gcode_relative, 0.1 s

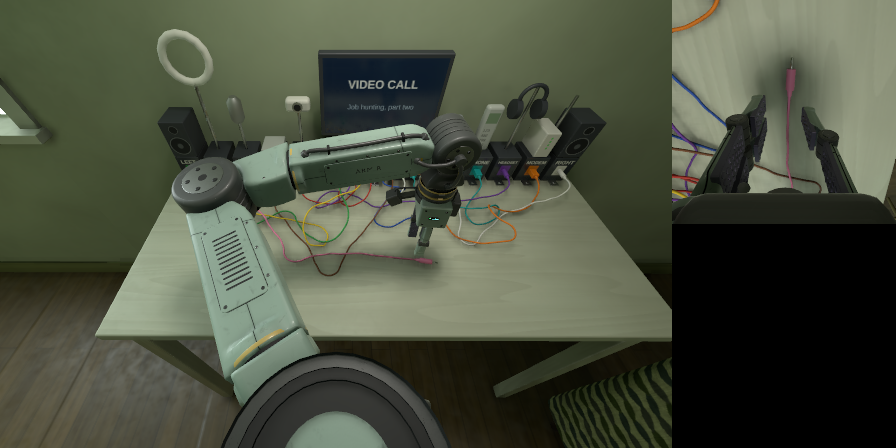R 611 -181 73, 2 -3 -100, -99 13 -2, 38. Base. Head 0 50. Camera 233 0 571, 65 0 -76, 0 -100 0

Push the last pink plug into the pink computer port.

G91 G1 X-4.0 Y-8.6 Z-0.5 A0.1 B-0.1 C-0.5 S37.7
